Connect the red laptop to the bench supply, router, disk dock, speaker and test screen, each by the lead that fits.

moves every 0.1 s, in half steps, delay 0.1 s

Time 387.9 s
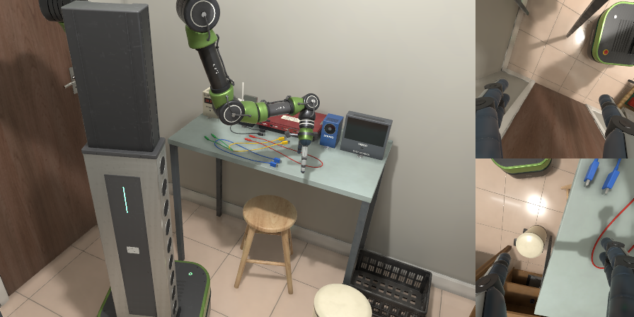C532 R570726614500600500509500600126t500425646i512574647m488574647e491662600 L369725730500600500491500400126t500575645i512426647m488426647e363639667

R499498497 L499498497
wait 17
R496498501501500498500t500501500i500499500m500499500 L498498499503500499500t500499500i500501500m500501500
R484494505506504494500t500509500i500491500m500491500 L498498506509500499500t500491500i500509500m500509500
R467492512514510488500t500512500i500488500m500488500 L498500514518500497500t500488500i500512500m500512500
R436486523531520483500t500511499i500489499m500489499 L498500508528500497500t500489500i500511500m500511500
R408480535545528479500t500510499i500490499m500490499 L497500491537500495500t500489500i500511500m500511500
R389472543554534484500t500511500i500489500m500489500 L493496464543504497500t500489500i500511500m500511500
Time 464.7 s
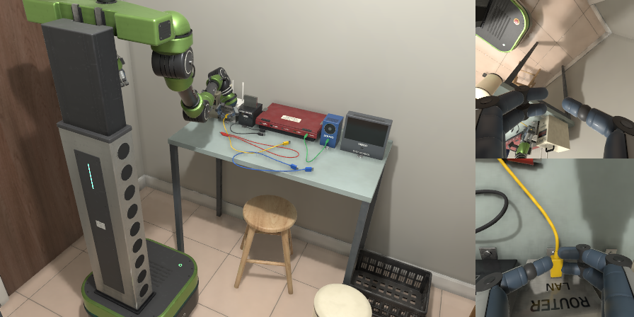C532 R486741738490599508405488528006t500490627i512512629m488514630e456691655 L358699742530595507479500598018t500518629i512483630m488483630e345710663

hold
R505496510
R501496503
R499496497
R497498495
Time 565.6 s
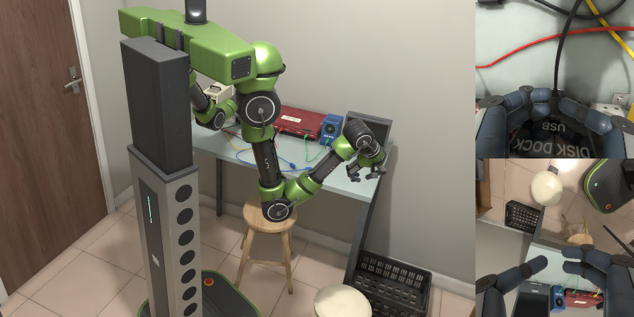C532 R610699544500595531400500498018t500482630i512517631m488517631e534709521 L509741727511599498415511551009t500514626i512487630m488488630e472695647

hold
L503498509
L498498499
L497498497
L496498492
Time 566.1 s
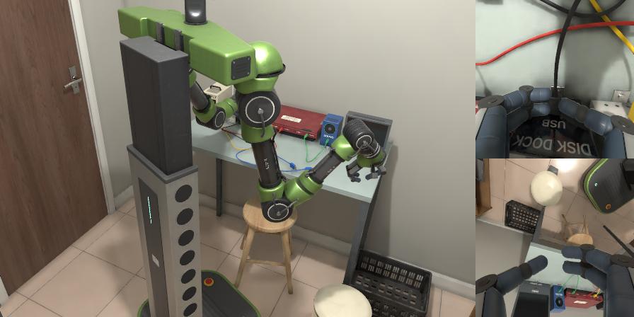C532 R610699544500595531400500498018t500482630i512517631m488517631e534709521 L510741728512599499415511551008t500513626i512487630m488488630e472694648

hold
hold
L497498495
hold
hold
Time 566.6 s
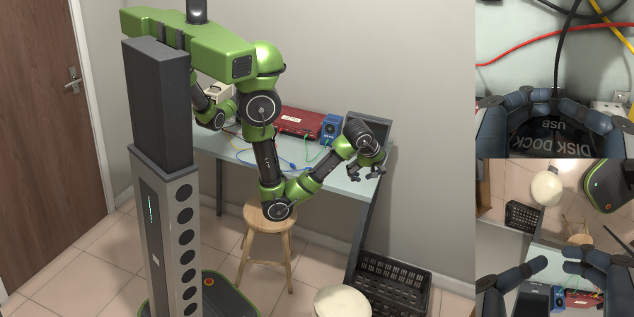C532 R610699545500595531400500498018t500482630i512517631m488517631e534709521 L510741727512599499415511551008t500513626i512488630m488488630e471695647

Lt500488493i500512493m500513493
L497494495t500496498i500504498m500505498
L495470490500502500500t500501500i500499500m500499500
L492446480500508500500t500502500i500498500m500498500
L492436466501530503500t500503499i500496500m500497499
L499446453503554505500t500505501i500493500m500493500
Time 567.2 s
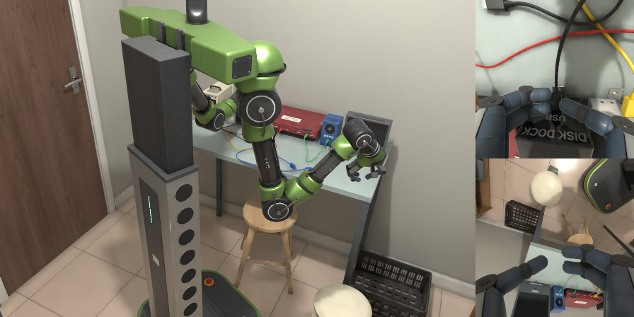C532 R610699545500595531400500498018t500482630i512517631m488517631e534709521 L509737726512599498415511552010t500514626i512487630m488487631e471696646

L505468441503572505500t500504502
L509484434503580505500t500503503
L510496430505582504500
L514498427505582504500
L512498426506580502500t500501501
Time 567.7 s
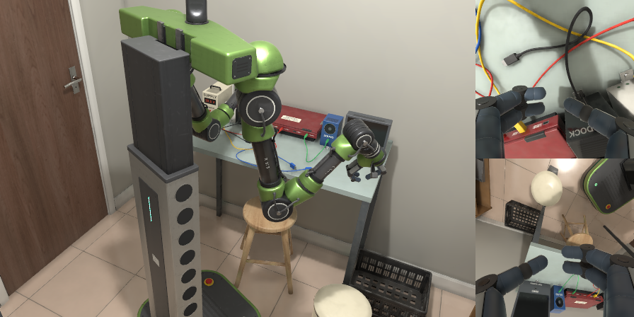C532 R610699544500595531400500498018t500482630i512517631m488517631e534709521 L510730713507600496455507589023t500520629i512480630m488480631e467702636

L514498427506580502500
L512500426506580502500
L513504428506582502500
L510512430506582500500
L510522436504578499500
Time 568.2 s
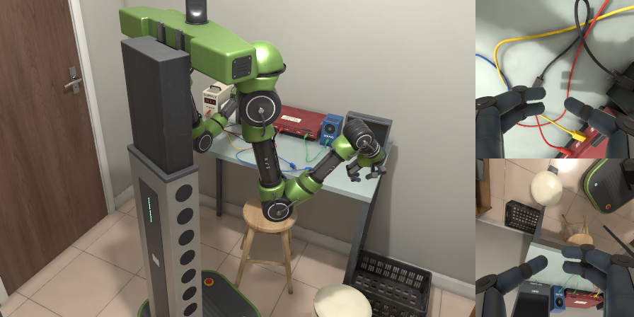C532 R610699544500595531400500498018t500482630i512517631m488517631e534709521 L513730697502600498513502599023t500521629i512480630m488480631e459708622

L507536452503562497500
L504542470503542499500
L501534485501522498500
hold
hold
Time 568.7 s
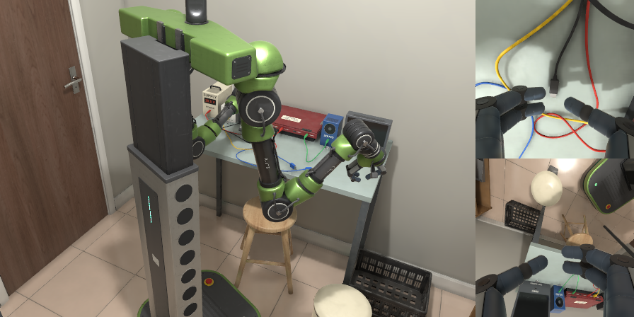C532 R610699544500595531400500498018t500482630i512517631m488517631e534709521 L515737689502600499548500588024t500521629i512480630m488480631e452710613

hold
hold
L496516499
L494534500
L491546501
L491548501
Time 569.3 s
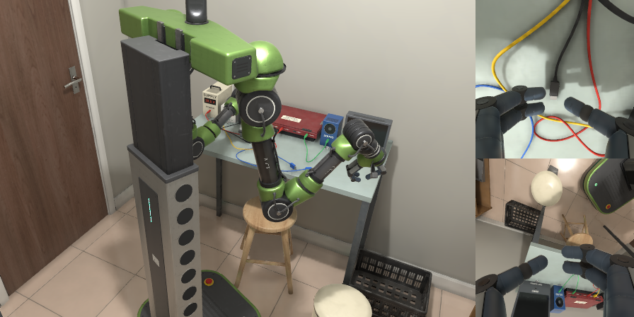C532 R610699544500595531400500498018t500482630i512517631m488517631e534709521 L515739689502600499548500588024t500521629i512480630m488480631e451710612

L494544500
L496538499
L498528499
L498518499
L498512499
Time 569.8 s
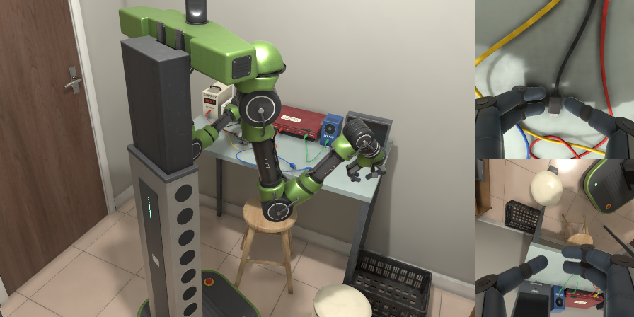C532 R610699544500595531400500498018t500482630i512517631m488517631e534709521 L514749689502600499548500588024t500521629i512480630m488480631e449710610

hold
Lt500497501i500505500m500505500
hold
Lt500497501m500505500
Lt500497501i500504500m500505500
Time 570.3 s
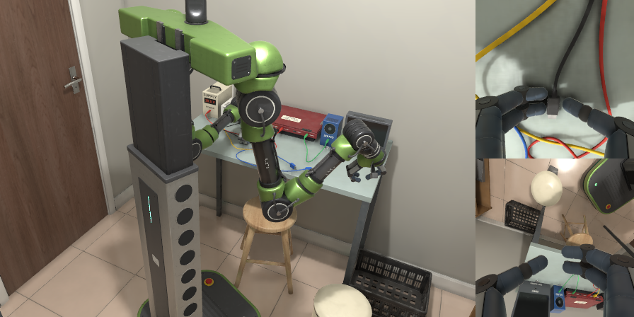C532 R610699544500595531400500498018t500482630i512517631m488517631e534709521 L514749690503600500548499588018t500518628i512483630m488483631e449710610

Lt500497501i500504500m500505500
Lt500499502i500504501m500502500
Lt500502502i500504501m500499500
Lt500499500i500500499m500502499
Lt500496498i500502498m500505498
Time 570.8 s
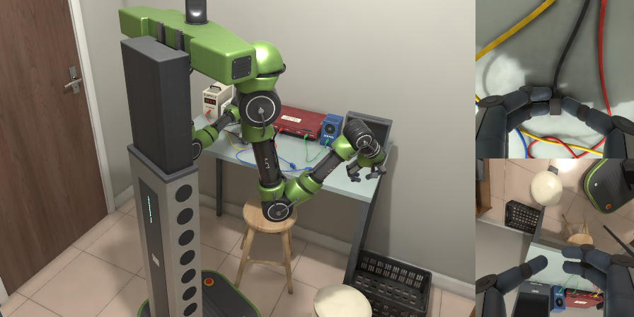C532 R610699544500595531400500498018t500482630i512517631m488517631e534709521 L514749690503600500548499588012t500517629i512488631m488487631e449710610

Lt500492496i500504497m500507497
L497504495t500491496i500506497m500507497
L497496495t500493497i500505498
L497486497
L497478497500502500500t500493497m500507497
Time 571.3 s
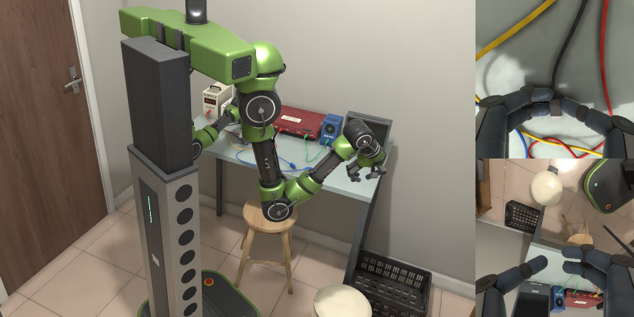C532 R610699544499595531400500498018t500482630i512517631m488517631e534709521 L514749690503600499548500588009t500514627i512489629m488488630e449711610

L498472499i500505498
L498468499
L498468499
L498464499
L498470499
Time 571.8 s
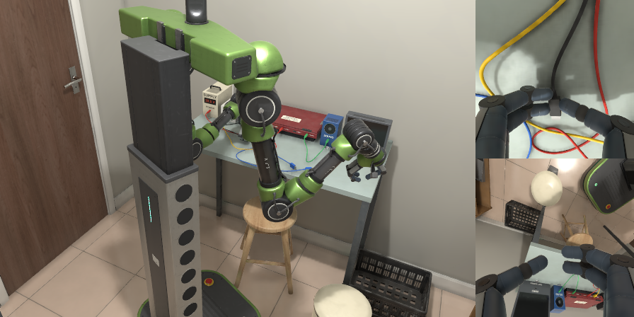C532 R610699544500595531400500498018t500482630i512517631m488517631e534709521 L514744689503600499549499587008t500514627i512489630m488488631e449710611

hold
hold
hold
hold
L502488507498480499500
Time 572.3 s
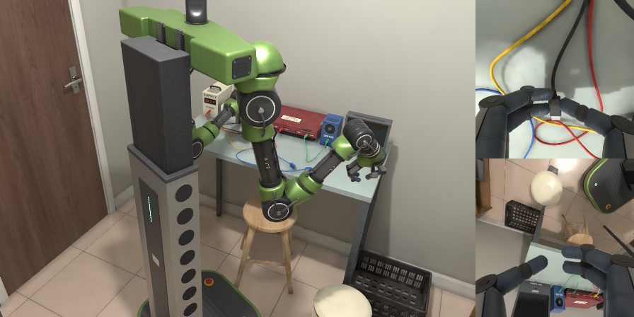C532 R610699544500595531400500498018t500482630i512517631m488517631e534709521 L514741689502600499549500587008t500514627i512489630m488488631e450710612

L506476513497460501500
L511466523497438501500
L516466528497428501500
L522470537496420501500
L524478542496418501500
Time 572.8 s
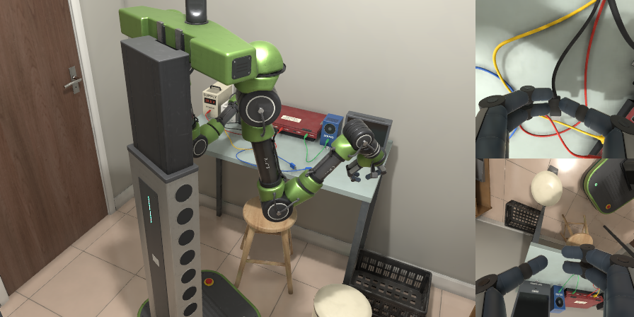C532 R610699544500595531400500498018t500482630i512517631m488517631e534709521 L515737692502600498527501596008t500514627i512489630m488488631e455709617

L525490546496418501500
L525500546496418501500
L524512544496418499500
L520520542498418499500
L519528540498420499500
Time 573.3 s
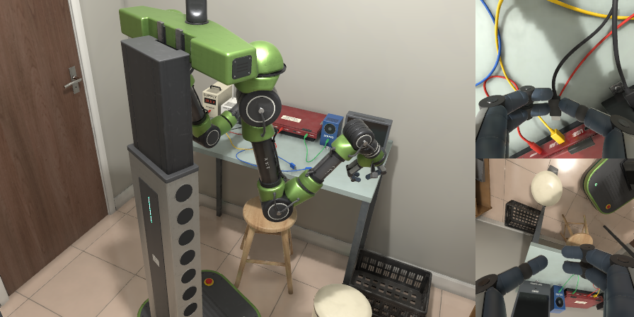C532 R610699544500595531400500498018t500482630i512517631m488517631e534709521 L521735702504600496461505592008t500514627i512489630m488488631e468704629

L517530539498422499500
L517526539499438497500
L517516537499458497500
L512508527499478497500
L506502515500490500500t500496499i500503499m500506498
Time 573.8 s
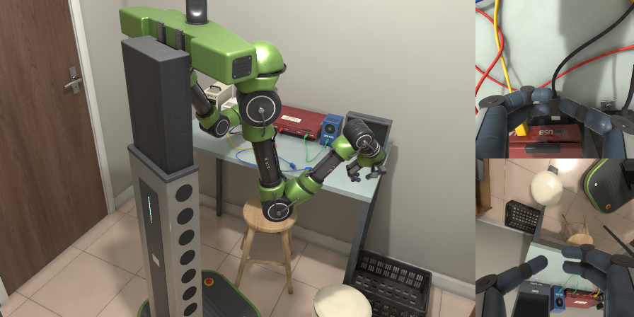C532 R610699544500595531400500498018t500482630i512517631m488517631e534709521 L525741711507600497422507562008t500514627i512489630m488488631e477697639

hold
L498498499i500504498m500506497
Lt500495498
hold
L497498501502502501500
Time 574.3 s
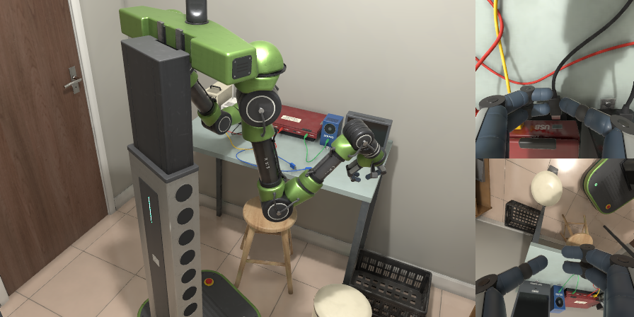C532 R610699544500595531400500498018t500482630i512517631m488517631e534709521 L526741712507600498419507558009t500515628i512489630m488488631e478696641

L499498504506502502500
L501498509508502501500
L504498512
L504498512
L504498512
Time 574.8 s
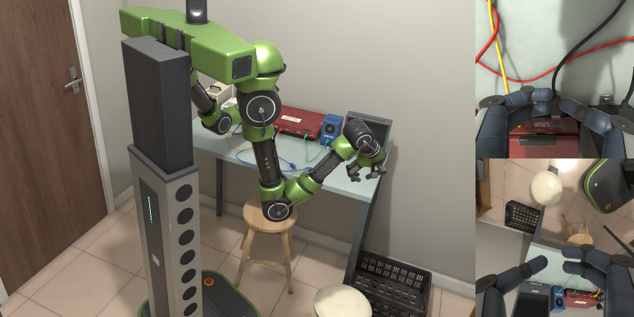C532 R610699544500595531400500498018t500482630i512517631m488517631e534709521 L527741714507600501419505559009t500514628i512489630m488488631e478696641

L504498512
L504498512
L503498509
L503498509m500507497
L503498509t500493496i500505497m500507496
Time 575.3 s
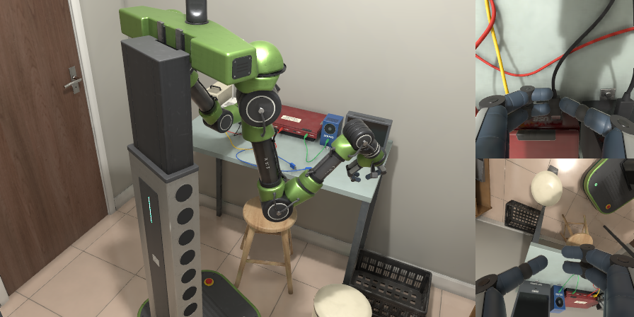C532 R610699544500595531400500498018t500482630i512517631m488517631e534709521 L528741716506600501419505559009t500514628i512489630m488488631e480694642

Li500506497m500508496
Lt500492496
hold
hold
Lt500488492i500510494m500512493
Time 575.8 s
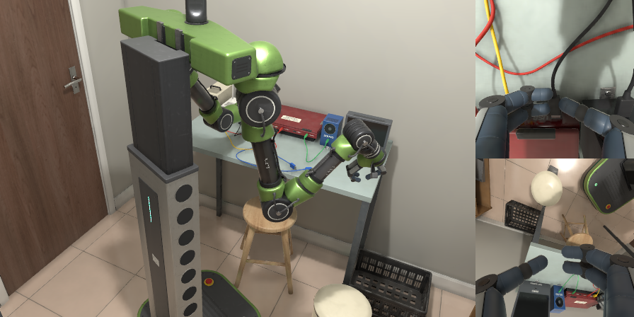C532 R610699544500595531400500498018t500482630i512517631m488517631e534709521 L528741717506600501420505559008t500514628i512489630m488488631e480694643

L502498507t500483488i500514492m500517490
L504498512t500483488
L508498520i500514492
L511496525
L512496527
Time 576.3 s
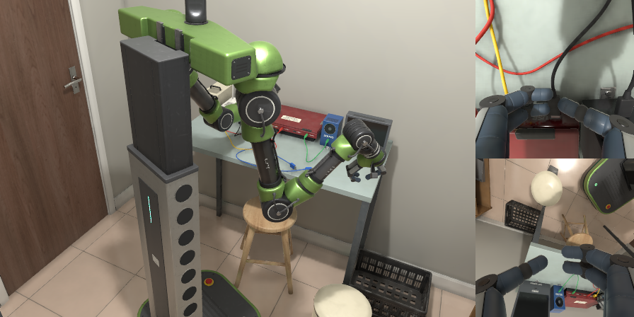C532 R610699544500595531400500498018t500482630i512517631m488517631e534709521 L528741717506600501420505559007t500513626i512489629m488488631e480693643

L513498525
L509498518
L505498510
L501498503
L498498499
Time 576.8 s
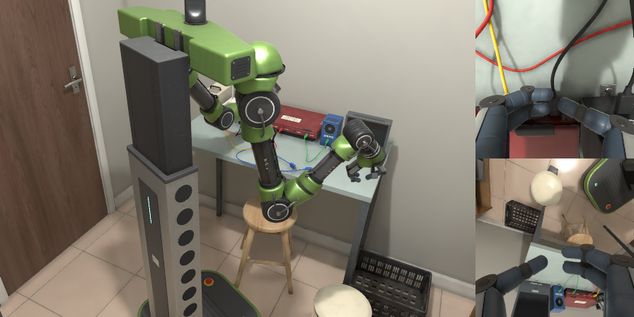C532 R610699544500595531400500498018t500482630i512517631m488517631e534709521 L529741718507600501419505559007t500513626i512489629m488488631e481692645

L497498495
L497498495
hold
hold
hold
Lt500486491i500512493m500515491
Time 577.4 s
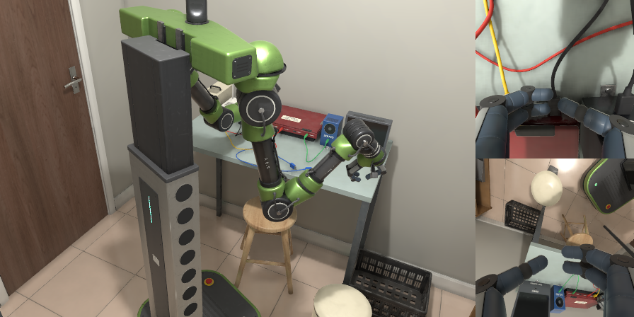C532 R610699545500595531400500498018t500482630i512517631m488517631e534709521 L529741718507600501419505559007t500513626i512490629m488488631e480693643

Lt500494496i500504497m500506495
Lt500505502i500494501m500496499
Lt500508503i500490501m500492499
Lt500509503i500489502m500491500
Li500493501m500494500
Lt500502500i500498500m500498500
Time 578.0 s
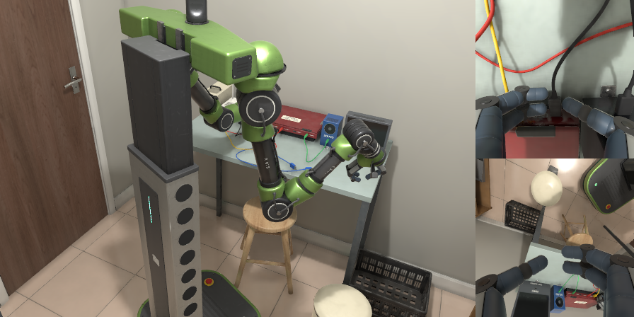C532 R610699544500595531400500498018t500482630i512517631m488517631e534709521 L529741717507600501419505559021t500520629i512481630m488481630e480693643

hold
L497484497t500495500i500505500m500505500
L493458489500502500500
L498440468500516500500t500498500i500501500m500501500
L512440437502542501500t500492496i500506498m500506498
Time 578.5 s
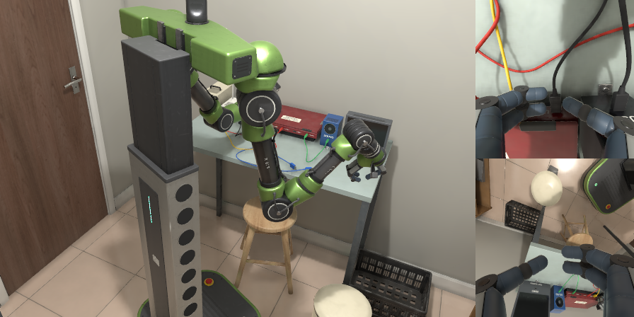C532 R610699544499595531400500498018t500482630i512517631m488517631e534709520 L528737716507600501420505560018t500518629i512483631m488483630e480694643

L529456406502564501500t500497498i500503499m500502499
L541474387504576499500t500493497i500506498m500505498
L548488379503578499500t500503502i500499501m500499501
L551496378503580499500
L551500378503580499500
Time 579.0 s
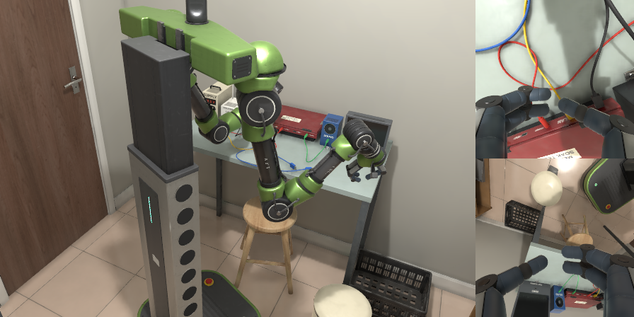C532 R610699544499595531400500498018t500482630i512517631m488517631e534709521 L536730696507600500456503590011t500514628i512486630m488486629e476701630

L551500378501580496500
L551500378501580496500
L551498378501580496500
L551500378501580496500
L553498378499580496500
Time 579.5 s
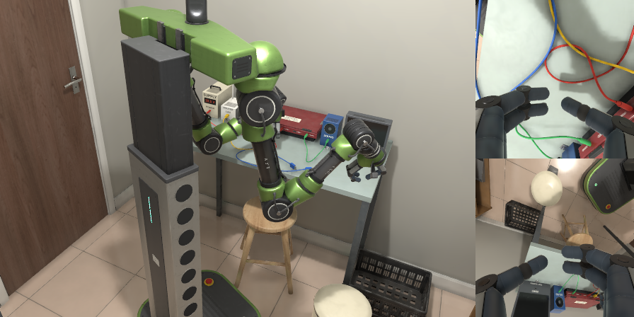C532 R610699544499595531400500498018t500482630i512517631m488517631e534709521 L547730670508600498514501599015t500517629i512485630m488485630e470706618

L553500378499578496500
L553498378497578495500
L549510382497578495500
L547526389497580495500
L537546413497568495500
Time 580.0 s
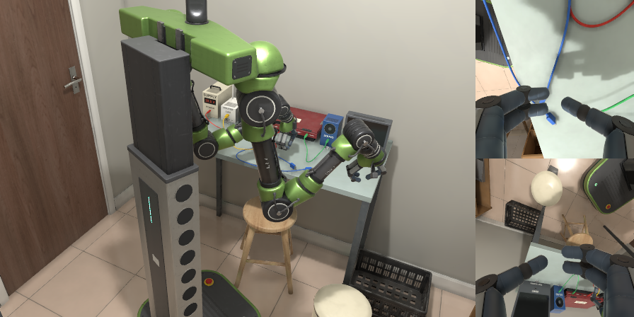C532 R610699544499595531400500498018t500482630i512517631m488517631e534709521 L558730646507600494562500578015t500517629i512485630m488485630e467708611

L522556446499548497500
L508550475499526497500
L501530492
L499512497
hold
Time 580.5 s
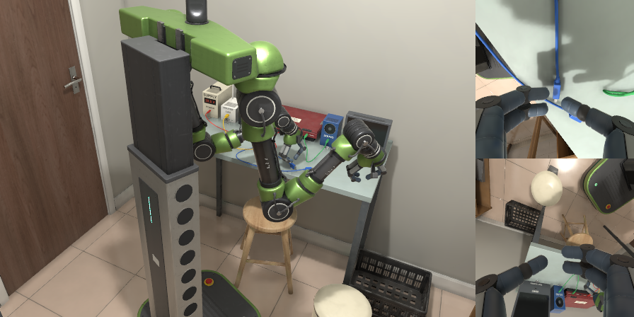C532 R610699544499595531400500498018t500482630i512517631m488517631e534709521 L563740634506599491585500553015t500517629i512485630m488485630e464708609

hold
hold
L488518498508498488500
L480532498514496475500
L478538497521496467500
L486528498522498465500
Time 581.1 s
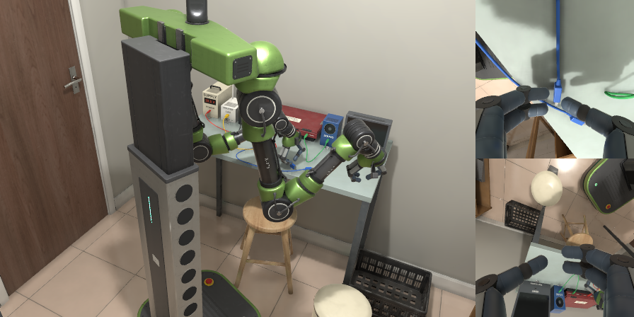C532 R610699544499595531400500498018t500482630i512517631m488517631e534709521 L562742634510599493584496553015t500517629i512485630m488485630e459710607

L494516498516500476500
L498510499
L505508504t500500501
L512508508
L515510511
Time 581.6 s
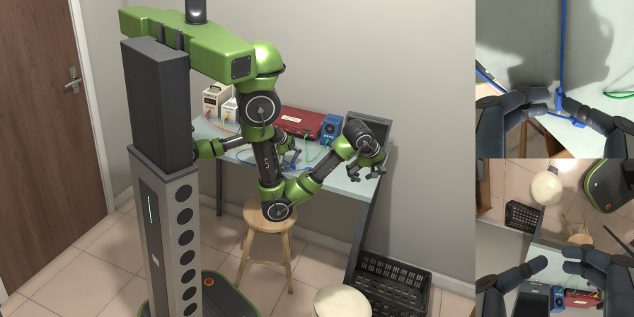C532 R610699544500595531400500498018t500482630i512517631m488517631e534709521 L561746634528596505581474553015t500517628i512485630m488485630e448711604

L515510511
L511512510
L510512508t500500501
L508512507496500507500t500499501
L508510507489500513500
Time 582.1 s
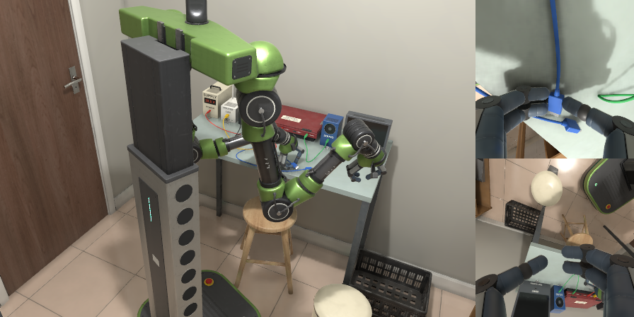C532 R610699544499595531400500498018t500482630i512517631m488517631e534709521 L564748636527596505581474553016t500518630i512485630m488484630e451711605

L506510506484500524500
L506510506480500529500i500499501m500500501
L503510503484500524500t500499499
L501510503
L498510499i500499502
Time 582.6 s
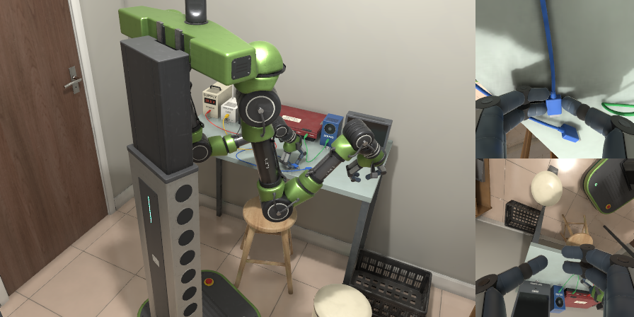C532 R610699544500595531400500498018t500482630i512517631m488517631e534709521 L566749637513599495584492554016t500517630i512484629m488483631e462709608

Li500503502
L496510499
Li500504501
Li500504501
Li500504501
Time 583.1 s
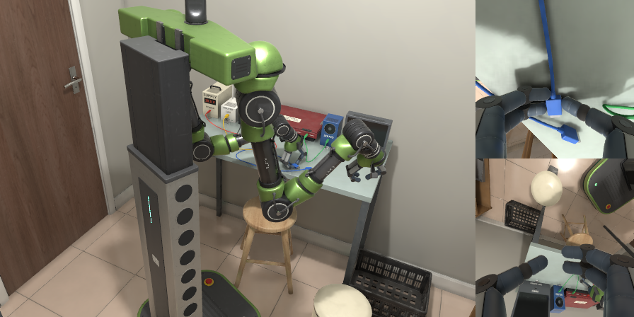C532 R610699544500595531400500498018t500482630i512517631m488517631e534709521 L566749637511599494584494554015t500517629i512486629m488483631e463709609

Lt500498499i500500501m500502499
Lt500495497i500501499m500505497
Lt500491495i500504498m500508496
L498504499t500491495i500505498
L496496499i500505499
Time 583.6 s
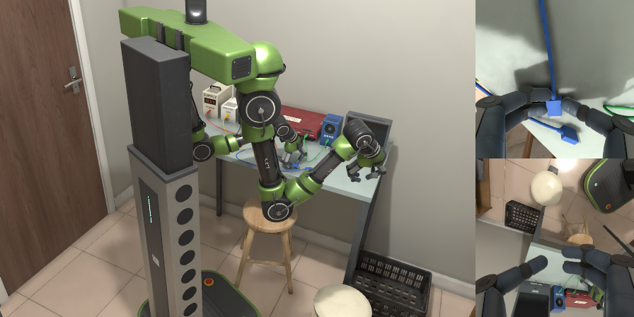C532 R610699544500595531400500498018t500482630i512517631m488517631e534709521 L566749637511599494584494555013t500516628i512488628m488484630e463709609

L496488501
L497478501
L497472501
L498468499t500495498i500503499m500505498
L498466499
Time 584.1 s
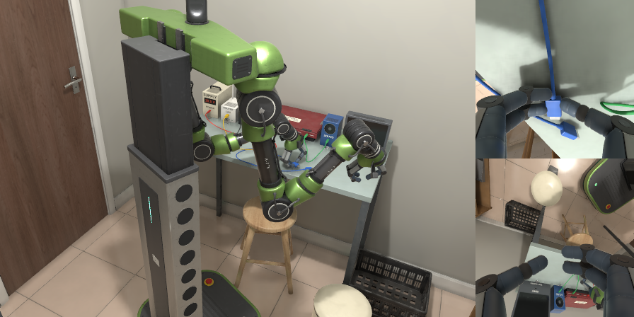C532 R610699544499595531400500498018t500482630i512517631m488517631e534709521 L566747637511599493584495554012t500515627i512488629m488484630e463709609

L498464499
L498470499
hold
hold
hold
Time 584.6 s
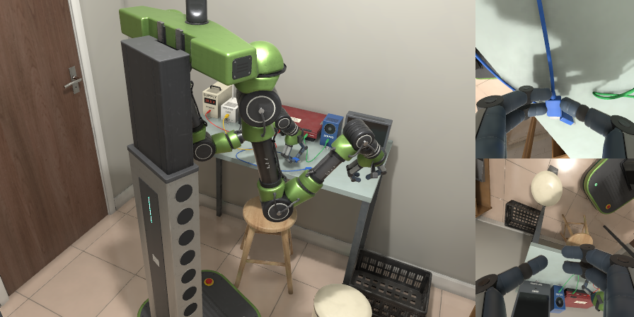C532 R610699544499595531400500498018t500482630i512517631m488517631e534709521 L566741637511599493584495554012t500515628i512488629m488484631e464708609

hold
L500482513499482502500
L502466526499462502500
L504454546497440503500
L503456560497428503500
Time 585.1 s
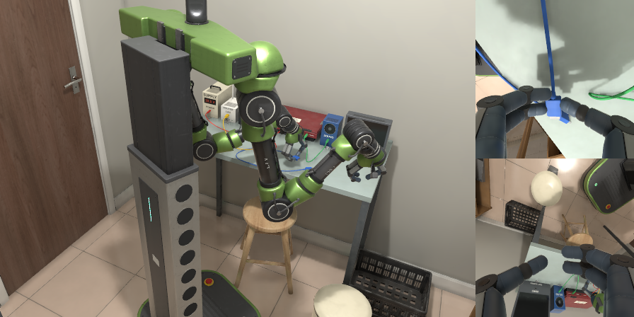C532 R610699544500595531400500498018t500482630i512517631m488517631e534709521 L566738639511599494579496561012t500515628i512488629m488484631e466708610

L505464573497420503500m500506497
L505474580497418503500t500493497i500504498m500507497
L502482583497418503500t500493496i500505498
L499488586497418503500t500492496m500508496
L493494586495418503500i500506498
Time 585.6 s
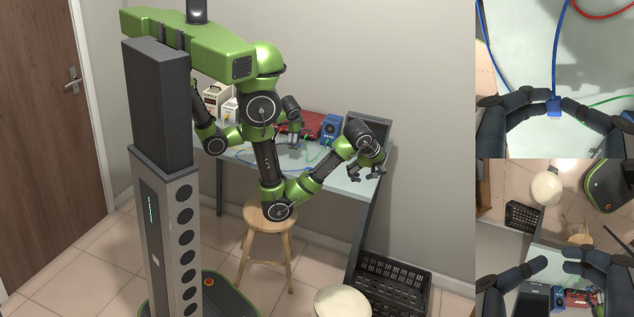C532 R610699544499595531400500498018t500482630i512517631m488517631e534709521 L567732652511599496539499592012t500515628i512488629m488484631e477704614

L486500586496418501500t500493497i500505498
L479506584496418501500t500494497i500504498m500507497
L478510581496418501500t500495498m500506497
L478516581496418501500m500507497
L485524579496418499500
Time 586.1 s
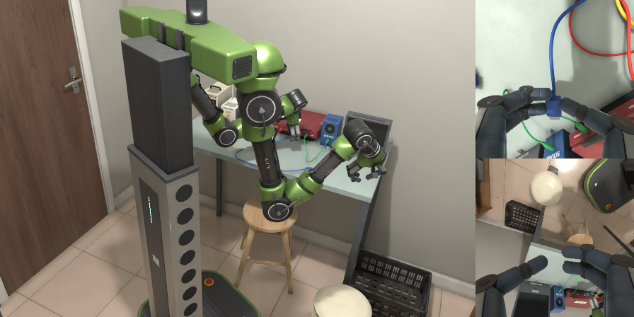C532 R610699544499595531400500498018t500482630i512517631m488517631e534709521 L566732670511599499479503598012t500515628i512488630m488484631e487698622

L497536573496418499500t500493497i500505498
L508542566497422497500t500492496m500508497
L515536557499440497500i500506497m500508496
L518522548499460497500m500509496
L513510532500480500500
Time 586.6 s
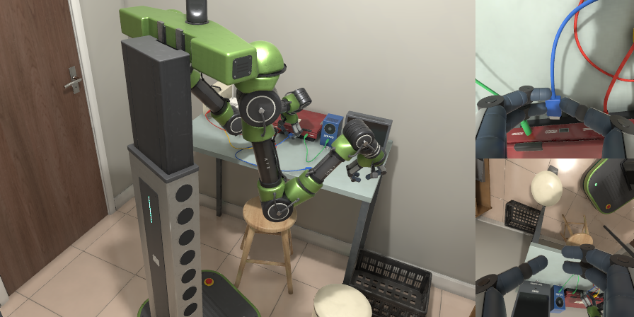C532 R610699544500595531400500498018t500482630i512517631m488517631e534709521 L565739687512599503425507566011t500514628i512488630m488484631e496689632

L505502516
L501500504500498500500t500493497i500505498m500508497
Lt500495497i500504498m500507497
L498498499
hold
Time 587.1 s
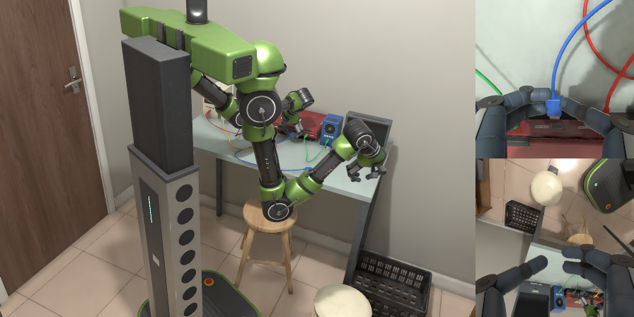C532 R610699544500595531400500498018t500482630i512517631m488517631e534709521 L567741692511599504420507559011t500514628i512488630m488484631e500684636

L497498501500498500500
L499496504500496500500
L501496509500494500500
L506496515
L507498517
L505498516
